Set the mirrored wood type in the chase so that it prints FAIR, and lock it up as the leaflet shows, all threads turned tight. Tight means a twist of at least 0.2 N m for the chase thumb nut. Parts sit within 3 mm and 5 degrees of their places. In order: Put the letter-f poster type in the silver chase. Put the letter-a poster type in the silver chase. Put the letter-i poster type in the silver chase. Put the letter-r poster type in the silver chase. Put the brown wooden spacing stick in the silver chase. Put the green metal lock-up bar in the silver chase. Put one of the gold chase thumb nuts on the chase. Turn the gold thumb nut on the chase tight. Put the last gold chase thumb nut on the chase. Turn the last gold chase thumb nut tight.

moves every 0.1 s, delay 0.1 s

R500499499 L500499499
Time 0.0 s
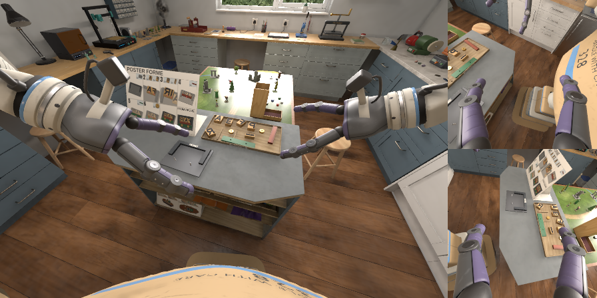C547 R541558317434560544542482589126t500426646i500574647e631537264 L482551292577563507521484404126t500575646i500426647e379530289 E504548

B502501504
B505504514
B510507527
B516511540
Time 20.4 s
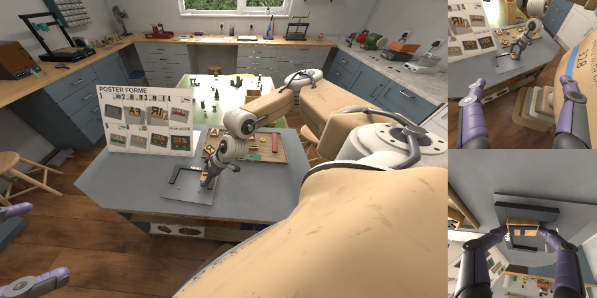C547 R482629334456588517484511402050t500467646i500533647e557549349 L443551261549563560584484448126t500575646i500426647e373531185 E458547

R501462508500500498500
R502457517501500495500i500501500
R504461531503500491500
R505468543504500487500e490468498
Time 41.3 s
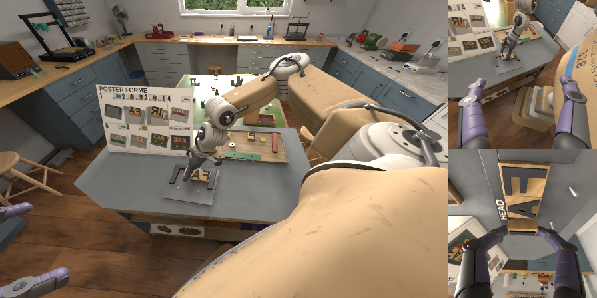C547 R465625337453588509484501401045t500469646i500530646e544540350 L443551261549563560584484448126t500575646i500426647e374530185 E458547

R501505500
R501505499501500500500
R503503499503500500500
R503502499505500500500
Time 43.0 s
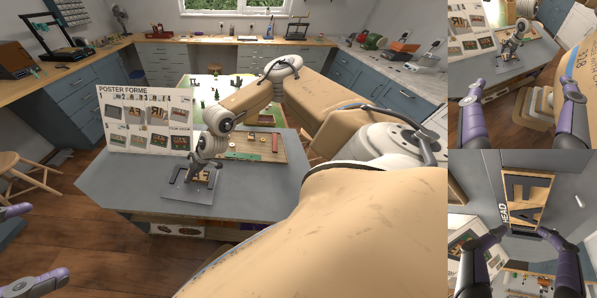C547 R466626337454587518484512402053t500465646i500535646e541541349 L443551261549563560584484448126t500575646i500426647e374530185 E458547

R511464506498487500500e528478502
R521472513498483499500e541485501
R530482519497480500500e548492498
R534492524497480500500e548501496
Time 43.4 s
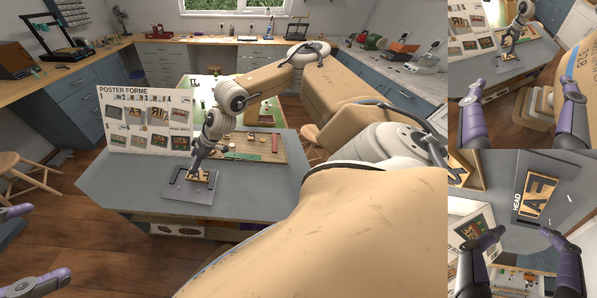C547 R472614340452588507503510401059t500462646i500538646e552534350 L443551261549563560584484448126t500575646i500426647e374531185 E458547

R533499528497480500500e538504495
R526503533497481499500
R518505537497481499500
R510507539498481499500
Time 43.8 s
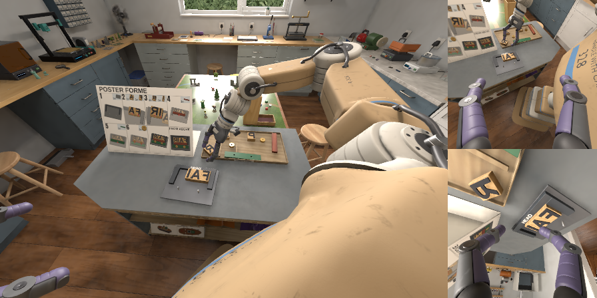C547 R484613353453588489532505405059t500462646i500538646e568534348 L443551261549563560584485448126t500575646i500426647e373531185 E458547

R505508539498480499500
R502509535499482498500
R499509529499486499500
R499509521500489499500
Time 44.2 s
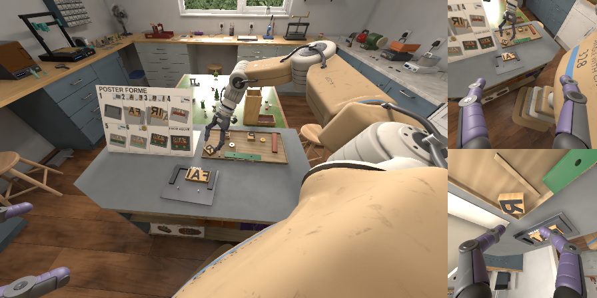C547 R487618368459587474556501417059t500462646i500538646e556534349 L443551261549563560584484448126t500575646i500426647e373530185 E458547

R500509513501492499500
R500505506
hold
hold
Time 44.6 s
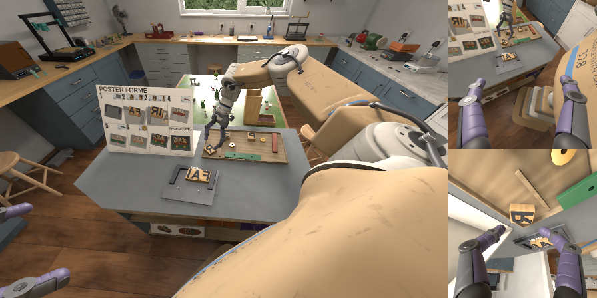C547 R487621374463588469564500423059t500462646i500538646e544536349 L443551261549563560584484448126t500575646i500426647e374530185 E458547

R501498498500500500500
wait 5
R500498498
hold
hold
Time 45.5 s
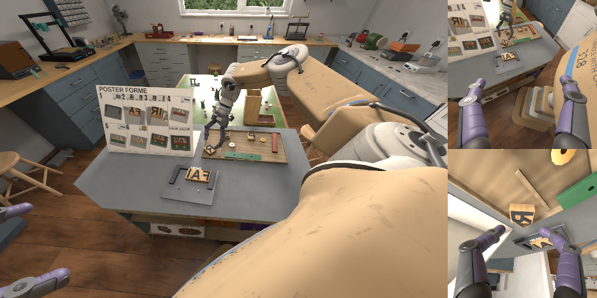C547 R487621373463588469564500423059t500462646i500538646e544536349 L443551261549563560584484448126t500575646i500426647e374530185 E458547

hold
R501504498
R501509497
R501512497500501500500
R501511498
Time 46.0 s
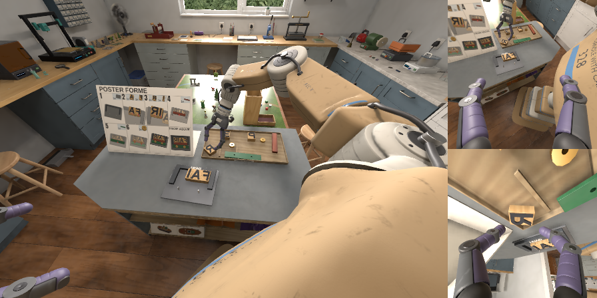C547 R487623373463588469564500423059t500462646i500538646e543537349 L443551261549563560584484448126t500575646i500426647e374530185 E458547

R501511498
R500511498
R500509499
R501508499
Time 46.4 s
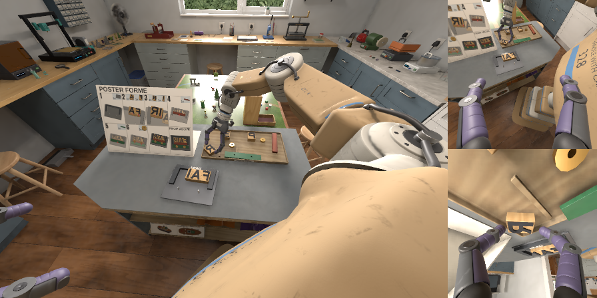C547 R486629373463588470563500423059t500462646i500538646e542541349 L443551261549563560584484448126t500575646i500426647e374530185 E458547

hold
hold
hold
Rt500505500i500495500
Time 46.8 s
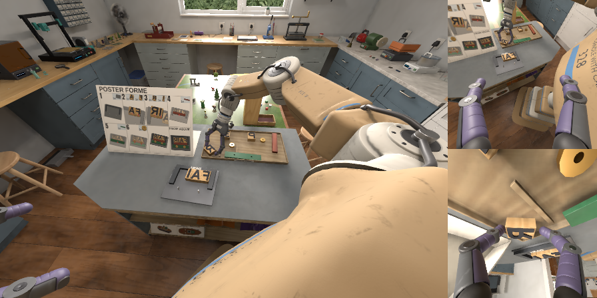C547 R487631373463588470563500423059t500462646i500538646e542543349 L443551261549563560584484448126t500575646i500426647e374530185 E458547

hold
Rt500505500i500495500
Rt500505500i500495500
Rt500505500i500495500
Rt500501500i500499500
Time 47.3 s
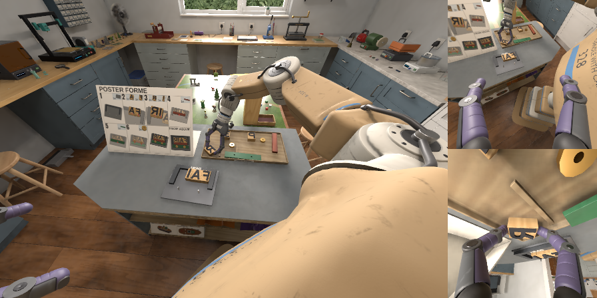C547 R487631373463588470563500423047t500468646i500532647e542543349 L443551261549563560584484448126t500575646i500426647e374530185 E458547

Rt500504499i500493499
Rt500508498i500487497
Rt500511498i500483496
hold
R500492498t500512497i500483496
R500480498
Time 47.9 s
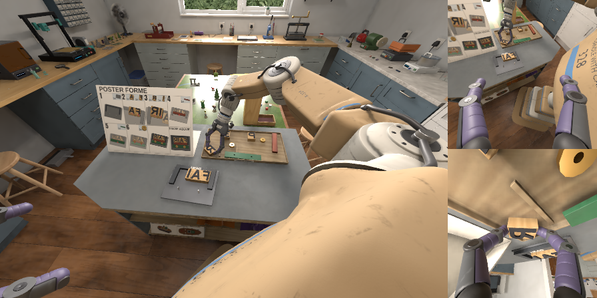C547 R487631373463588470563500423045t500469646i500531646e542543349 L443551261549563560584484448126t500575646i500426647e374530185 E458547

R500469495500504500500
R500463488500510500500
R500468477500515500500
R498478465499518500500
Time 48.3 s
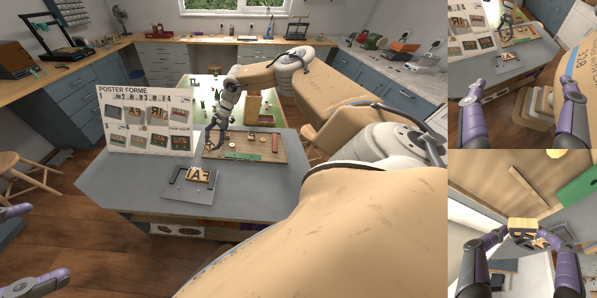C547 R486620371461588473558501418045t500470646i500531646e550536350 L443551261549563560584484448126t500575646i500426647e374530185 E458547

R495489458499519500500e533499497
R491497456499519500500
R484501456499519500500
R476503460499519500500
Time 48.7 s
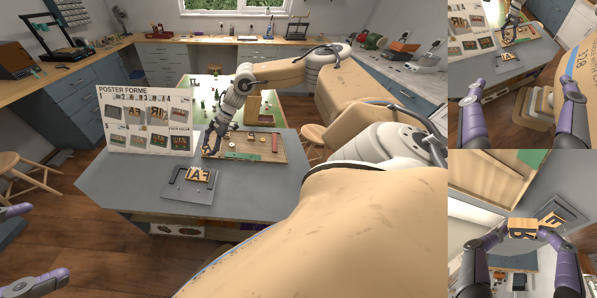C547 R483615356455588485533501406045t500470646i500531646e564535348 L443551261549563560584484448126t500575646i500426647e373531185 E458547

R469504467500519501500
R465505474500519501500
R464506479500518500500
R468507484500516500500
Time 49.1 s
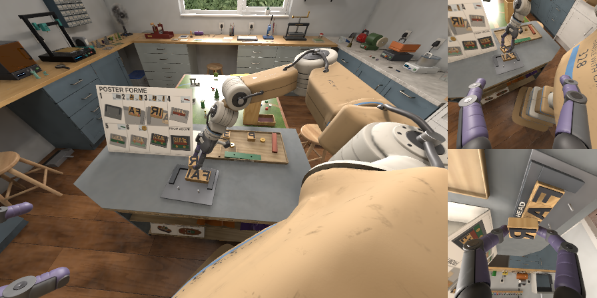C547 R471617342452588498505501400045t500470646i500531646e556537350 L443551261549563560584484448126t500575646i500426647e373530185 E458547

R475508488500513501500e466504498
R484509492500510501500
R492507495500506500500
R498503498500503500500
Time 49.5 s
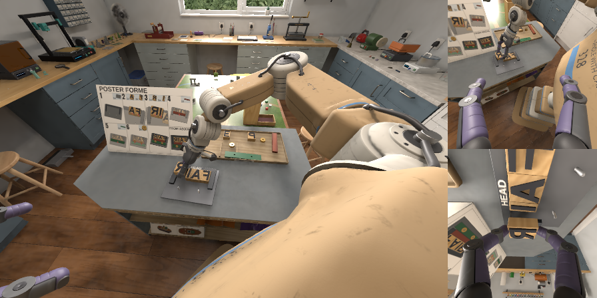C547 R460621338453588507485500401045t500470646i500531646e541539349 L443551261549563560584484448126t500575646i500426647e374530185 E458547

hold
hold
R501499499
R501500499
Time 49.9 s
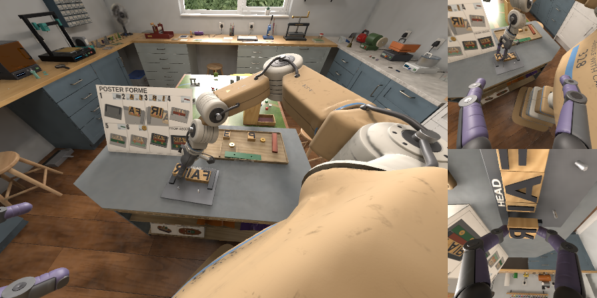C547 R459622337453588508483500402045t500470646i500531646e539540349 L443551261549563560584484448126t500575646i500426647e374530185 E458547

R502502500500499501500
R502504501500498501500
R502505501
R502504500
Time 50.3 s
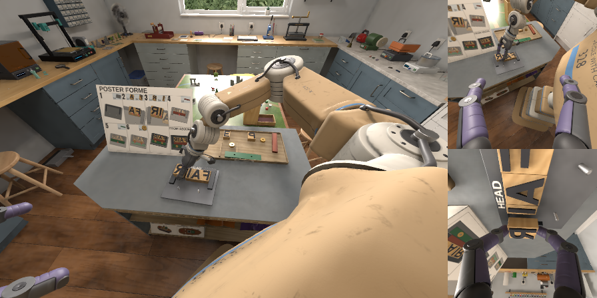C547 R459624338452587508484500401045t500470646i500531646e540541349 L443551261549563560584484448126t500575646i500426647e374530185 E458547

R501504500
R502504500
R503502499
R504500499
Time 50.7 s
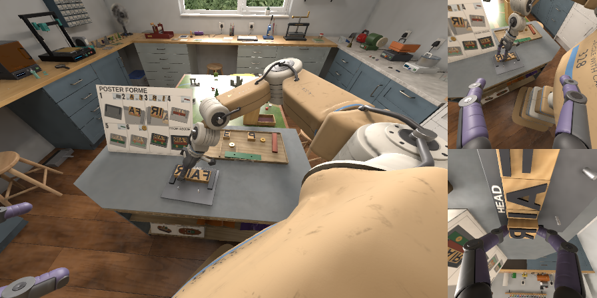C547 R459626338452587508484500401045t500470646i500531646e541543349 L443551261549563560584484448126t500575646i500426647e374530185 E458547

R503500499
R501501499
R500503499501500500500
R500504499503500500500
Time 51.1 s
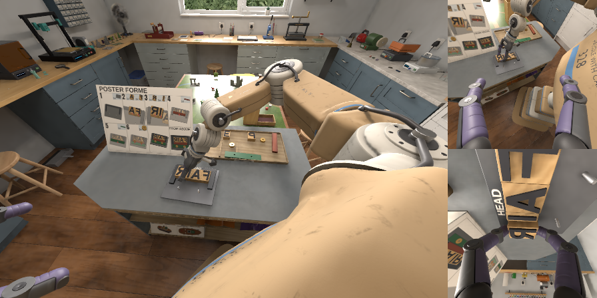C547 R460627338452587508484500401045t500470646i500531646e541543349 L443551261549563560584484448126t500575646i500426647e374530185 E458547

R501503499505500499500
R501502499506500499500
R500501499506500499500
R501501499505500499500
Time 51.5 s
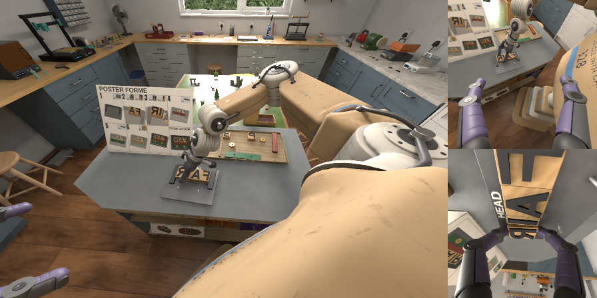C547 R460629338453587514485507401045t500470646i500531646e539544349 L443551261549563560584484448126t500575646i500426647e374530185 E458547

hold
R501500499
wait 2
R501499499t500508498i500488497
R501498499t500502500i500496500
Rt500499500i500501500
R501495500t500497500i500503500
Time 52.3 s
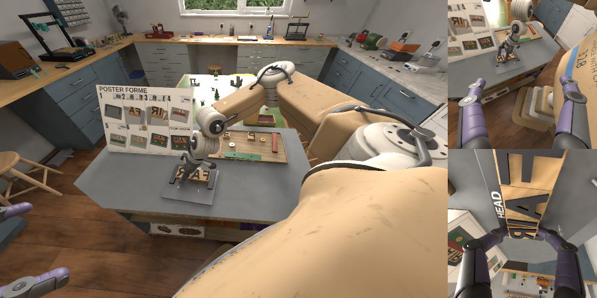C547 R460629338454587517485511402046t500469646i500531646e537544348 L443551261549563560584484448126t500575646i500426647e374530185 E458547

R501486500t500495500i500505500
R502475501500501500500t500494500i500506500
R508467505500506500500t500496500i500504500
R516465510499512500500e509476501
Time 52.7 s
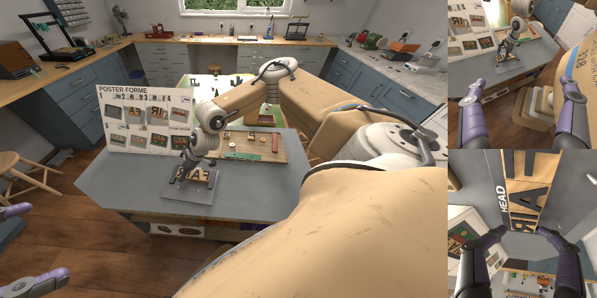C547 R460624338454587517484511402056t500464646i500536647e538541349 L443551261549563560584484448126t500575646i500426647e374530185 E458547

R526471519499516500500e517479502
R534481526499518500500e526485502
R538489529499519501500
R539493529499519500500
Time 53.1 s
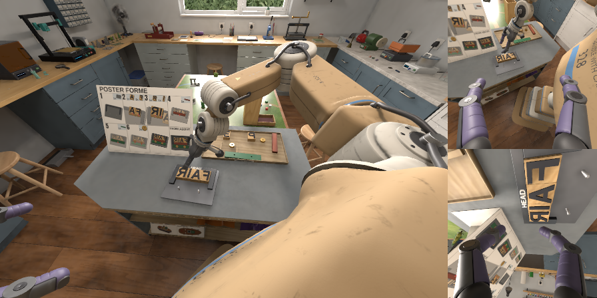C547 R470613346458587525464509407059t500462646i500538647e546533350 L443551261549563560584484448126t500575646i500426647e374531185 E458547

R539496529499519500500
R539498529499519500500
R540498528499518500500
R541498527499519500500
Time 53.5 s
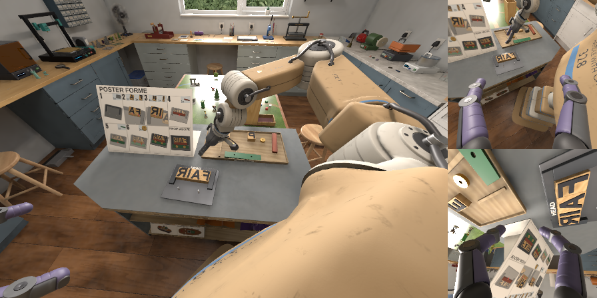C547 R487611358465587534440507421059t500462646i500538647e560533349 L443551261549563560584484448126t500575646i500426647e373531185 E458547

R543499525499519501500e529499494
R543500522500519501500e528501493
R545500521500519500500e527503492
R545501519500518500500
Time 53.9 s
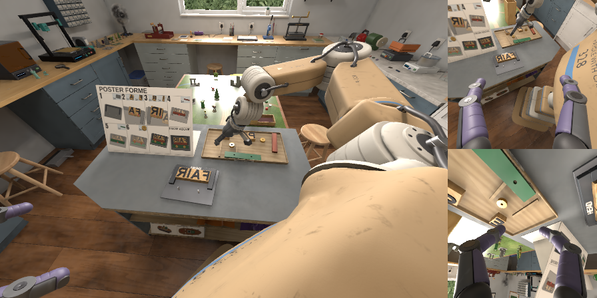C547 R505611369474587541420505440059t500462646i500538647e573533346 L443551261549563560584484448126t500575646i500426647e373531185 E458547

R545501517500518501500
R546501515500519501500
R546501513500519501500
R548502512500519500500
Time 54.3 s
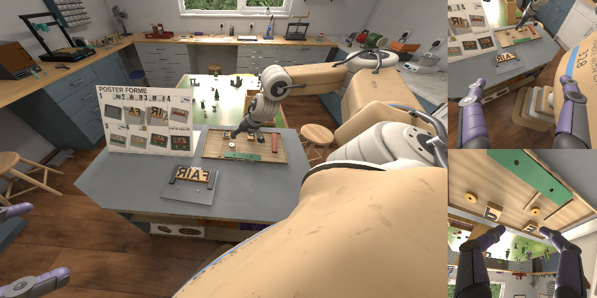C547 R524612377485588546407503464059t500462646i500538647e586536341 L443551261549563560584484448126t500575646i500426647e373531185 E458547

R548502511500519500500
R548503510500519501500
R547506509500518501500
R545508508500518501500
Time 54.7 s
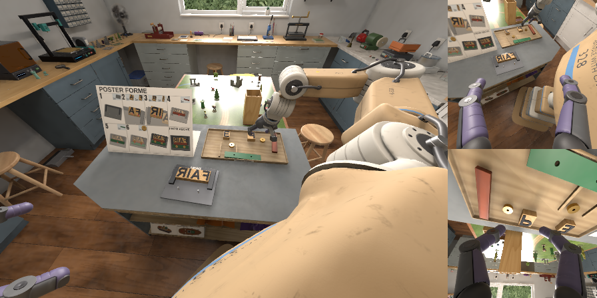C547 R545614382497588548400501491059t500462646i500538647e596539334 L443551261549563560584484448126t500575646i500426647e373531185 E458547

R539510507500516500500
R532512506500514500500
R521513503501511500500
R512512501501508500500
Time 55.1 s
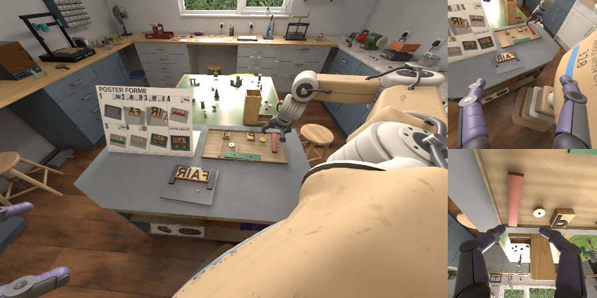C547 R562619386507588547401500514059t500462646i500538647e602541329 L443551261549563560584484448126t500575646i500426647e373531185 E458547

R505507500
hold
hold
hold
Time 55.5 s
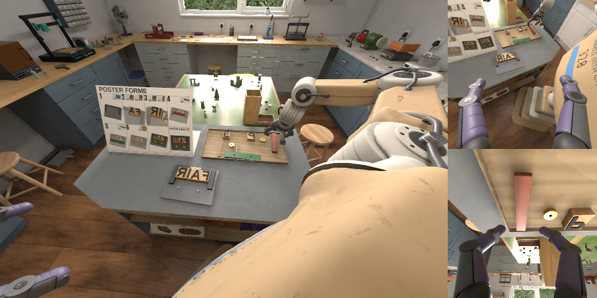C547 R565623386510588547402500521059t500462646i500538647e602542329 L443551261549563560584484448126t500575646i500426647e373531185 E458547

hold
hold
R499498499
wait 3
R500502497t500512500i500488500
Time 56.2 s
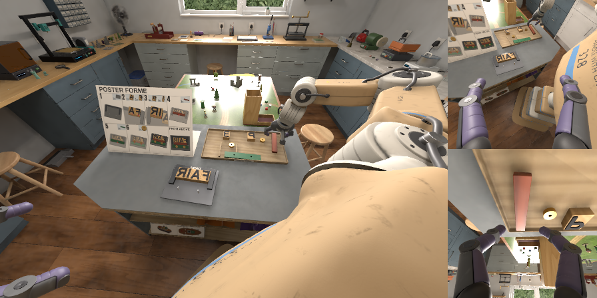C547 R565623386510588547402500521059t500462646i500538647e602542329 L443551261549563560584484448126t500575646i500426647e373531185 E458547

R500506496500501501500
R499507496t500507500i500492500
R500507497t500504499i500494499
R500508498500500500500t500502500i500497500
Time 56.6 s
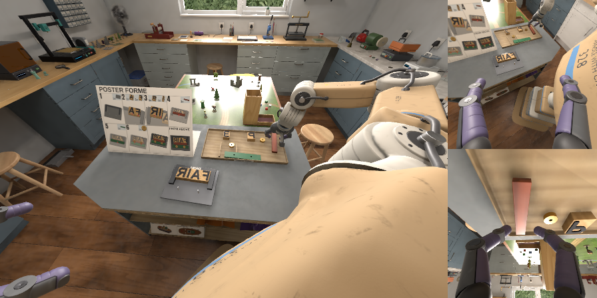C547 R565626386510588547402499522039t500473646i500528647e602542329 L443551261549563560584484448126t500575646i500426647e373531185 E458547

R500508498t500504499i500494499
R500507498t500499500i500500501
R500507498t500500501i500500501
R500507499t500499501
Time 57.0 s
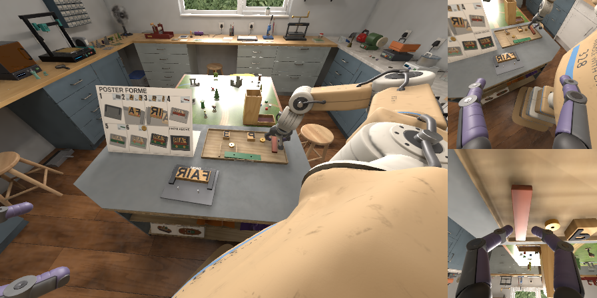C547 R565630385510588547402500522033t500475645i500524647e601542330 L443551261549563560584484448126t500575646i500426647e373531185 E458547

R500506499
R500503498
hold
hold
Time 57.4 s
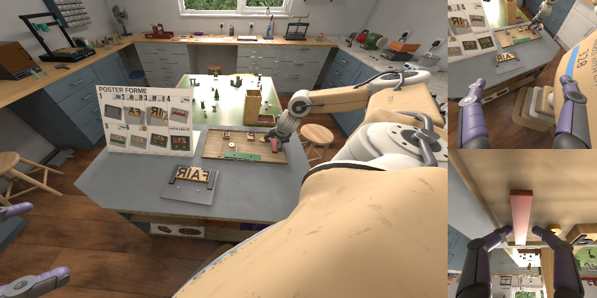C547 R565632385510588547402500522034t500474646i500524647e600543331 L443551261549563560584484448126t500575646i500426647e373531185 E458547

Ri500500499
Rt500506500i500494500
hold
Rt500506500i500495500
Rt500506500i500494500
Rt500506500i500494500
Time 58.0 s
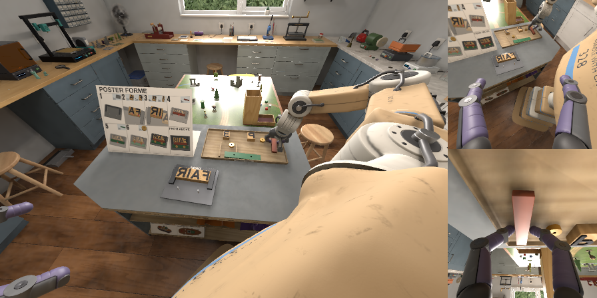C547 R565632385510588547402500522024t500479646i500520647e600543331 L443551261549563560584484448126t500575646i500426647e373531185 E458547

Rt500503499i500496499
Rt500508496i500489495
Rt500513494i500482492
R500497499t500515494i500481491
R500487499i500481492
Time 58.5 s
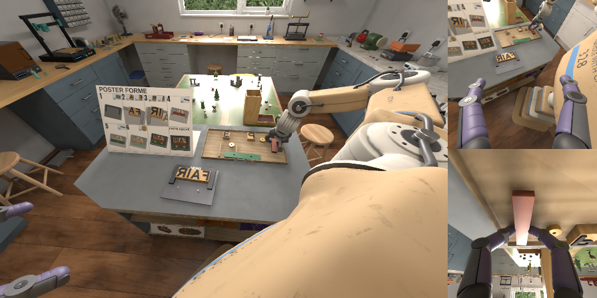C547 R565632385510588547402500522020t500481646i500517646e600543331 L443551261549563560584484448126t500575646i500426647e373531185 E458547

R498475499500499500500t500512496i500484494
R490467497500494499500t500508498i500490497
R480465495500488498500t500509497i500488496
R467470492500484497500t500510496i500485494
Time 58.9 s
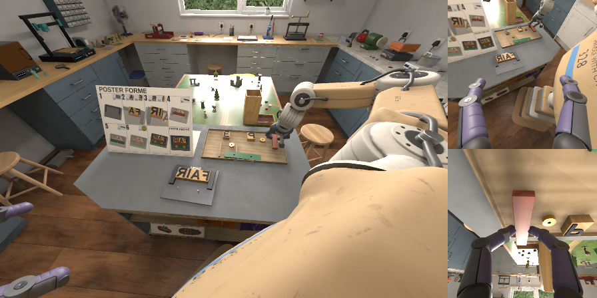C547 R563624385509588547402500518020t500481646i500517647e602542329 L443551261549563560584484448126t500575646i500426647e373531185 E458547

R457479490500482497500t500512495i500483493
R451486490500482497500t500513495i500481492e475490520 Le500501501
R451491489500482498500t500511496i500483493e471489521
R451494488500481498500t500507498i500489496e470490520
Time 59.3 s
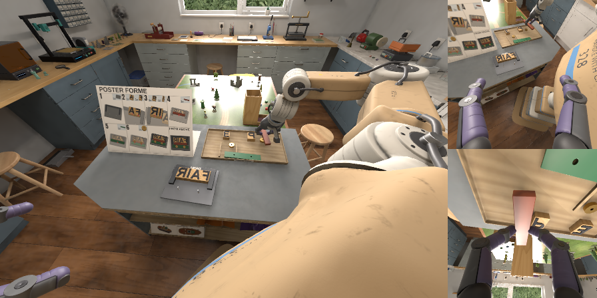C547 R547616382500588548400504493020t500481646i500518647e595540335 L443551261549563560584484448126t500575646i500426647e373531185 E458547

R452496488501481498500t500506498i500491497
R451496485501481498500
R453498482501482498500
R453498479501482498500
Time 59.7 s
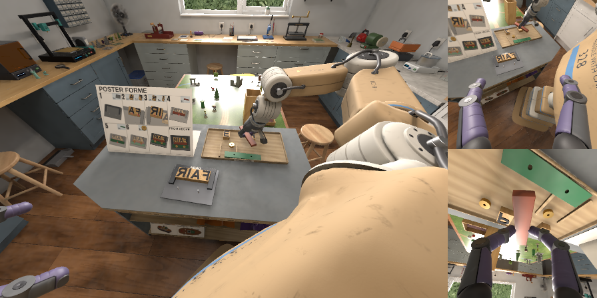C547 R526614377490587548406507467021t500481646i500518647e583535343 L443551261549563560584484448126t500575646i500426647e373531186 E458547

R454498476501481498500
R457498473501481498500e464493509
R459499470501481498500
R462500467502482499500
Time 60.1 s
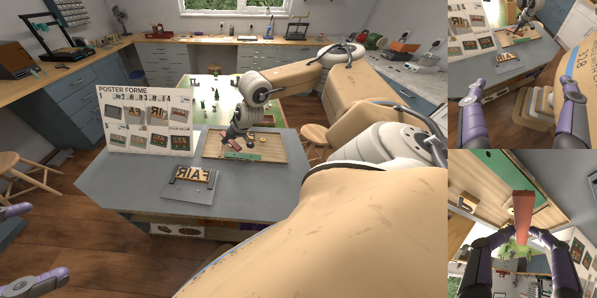C547 R506614368481587545419511443021t500481646i500518647e568533348 L443551261549563560584484448126t500575646i500426647e373531185 E458547

R464501465502482499500
R466501462501481499500
R469500460501481499500
R471501458502481499500e459494497
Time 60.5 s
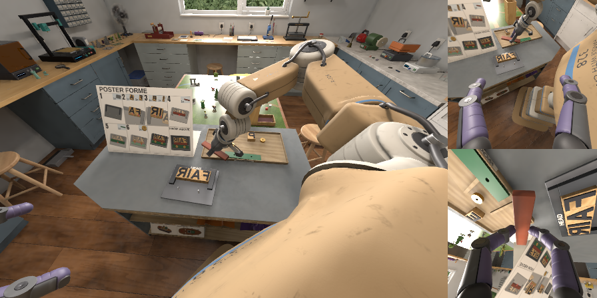C547 R490615354471587541437515424021t500481646i500518647e552533350 L443551261549563560584484448126t500575646i500426647e373531185 E458547

R471503458502482499500e456489493
R472505459502482499500t500507498i500490497e458494491
R474507461502482499500
R477509465502484500500t500506498i500491497
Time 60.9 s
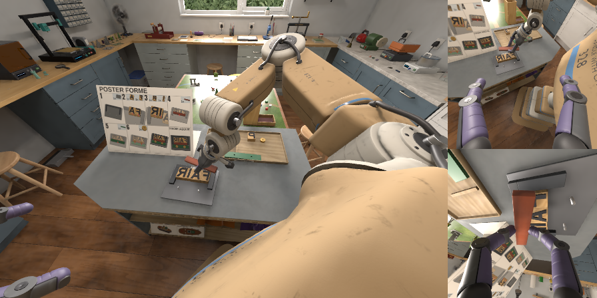C547 R477616337463586534460519410021t500481646i500518647e534530347 L443551261549563560584484448126t500575646i500426647e374531186 E458547

R482511472501487500500
R488513480501489500500
R494513488501492500500
R498508495501496500500t500507497i500489496
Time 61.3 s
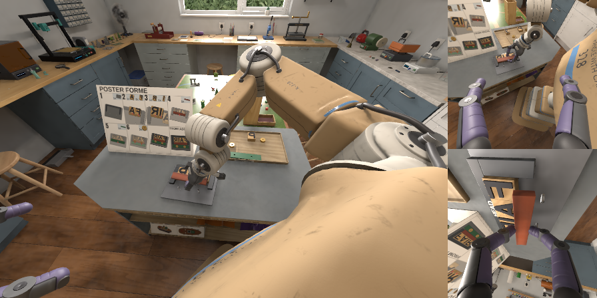C547 R468622325457586528479521404021t500481646i500518647e524535344 L443551261549563560584484448126t500575646i500426647e374531186 E458547

Rt500506498i500490497
hold
hold
hold
hold
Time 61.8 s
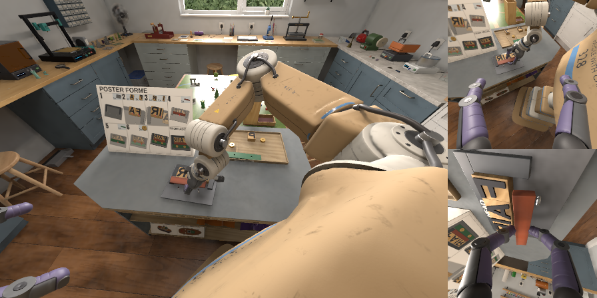C547 R467624324456586527483522404021t500481646i500518647e523537344 L443551261549563560584484448126t500575646i500426647e374531186 E458547

R503499500
hold
hold
hold
R502500499501499501500
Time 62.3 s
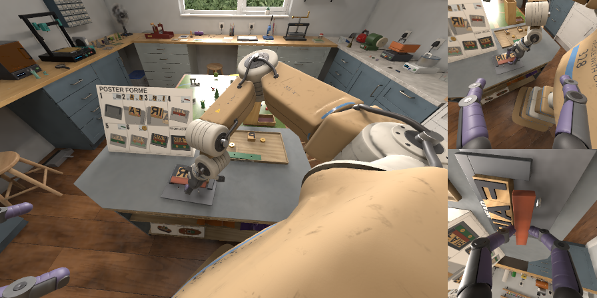C547 R468624324456586527483522404021t500481646i500518647e523537344 L443551261549563560584484448126t500575646i500426647e374531186 E458547

R503502498503499501500
R503504497505499502500
R502504497504500501500
R501504498503500500500
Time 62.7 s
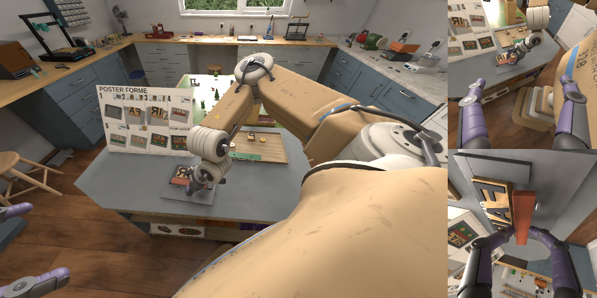C547 R468626323454584531484526405021t500481646i500518647e521539344 L443551261549563560584484448126t500575646i500426647e374531186 E458547

R501504498502500500500
R501504499
R502503499501500500500
R503501499
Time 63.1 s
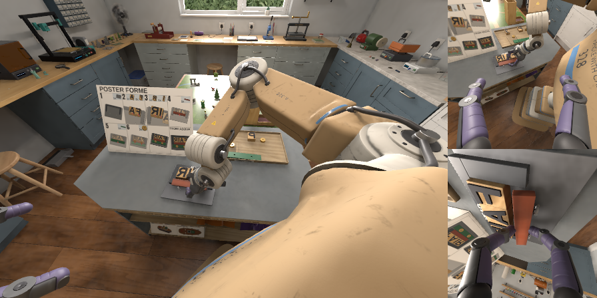C547 R468628323455583533484528405021t500481646i500518647e519541342 L443551261549563560584484448126t500575646i500426647e374531186 E458547

R504500498
R503500499500500499500
R501501499499500498500
R500502499499501498500
